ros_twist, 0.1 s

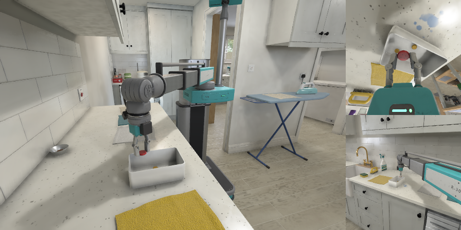R 676 -520 994, 0 0 -100, -49 87 0, 27. Camera 1131 -535 1260, -92 24 -31, 26 97 -1

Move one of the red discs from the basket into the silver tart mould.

twist: {linear: {x: -0.021, y: -0.019, z: -0.003}, angular: {x: 0.00, y: 0.00, z: 0.09}}
gripper: {position: 0.023}
